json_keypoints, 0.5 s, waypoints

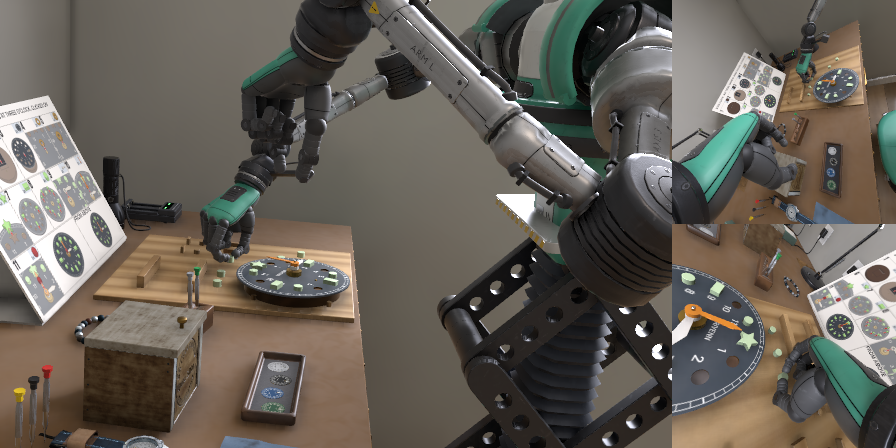R 505 -196 801, 1 1 -100, 62 79 1, 2, tips 18 34 106, 19 58 107, 7 44 70, -10 40 62, -21 39 56. L 401 230 1062, -1 0 -100, -57 82 0, 17, tips 15 -24 124, 15 -69 126, 7 -43 74, -10 -40 66, -21 -39 60. Base. Camera 386 1011 1206, -5 -97 -26, -99 3 10
{"right": {"points": [504.1, -196.4, 920.5, 498.4, -204.5, 800.4, 512.1, -187.0, 800.6], "thumb": [18.3, 33.8, 105.8], "index": [19.0, 58.2, 107.4], "middle": [6.6, 43.6, 70.1], "ring": [-9.7, 40.2, 62.0], "little": [-20.9, 39.4, 55.9]}, "left": {"points": [401.9, 230.7, 1182.0, 390.7, 245.6, 1062.0, 411.9, 214.9, 1062.0], "thumb": [15.2, -23.9, 124.1], "index": [15.4, -69.5, 125.8], "middle": [6.6, -43.0, 73.8], "ring": [-9.9, -40.1, 66.2], "little": [-21.2, -38.8, 59.8]}, "base": [0.0, 0.0, 0.000]}

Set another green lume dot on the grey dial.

{"right": {"points": [461.1, -115.6, 975.4, 453.5, -122.2, 855.4, 469.1, -109.7, 855.4], "thumb": [18.1, 39.6, 103.3], "index": [19.3, 50.7, 104.2], "middle": [6.6, 43.7, 64.2], "ring": [-9.7, 40.2, 58.0], "little": [-21.2, 40.7, 51.8]}, "left": {"points": [401.5, 230.9, 1182.5, 390.2, 246.0, 1062.5, 411.6, 215.1, 1062.5], "index": [15.3, -69.2, 125.7], "middle": [6.6, -43.1, 74.0], "ring": [-9.9, -40.2, 65.6], "little": [-21.0, -38.7, 59.8]}, "base": [0.0, -0.1, 0.000]}
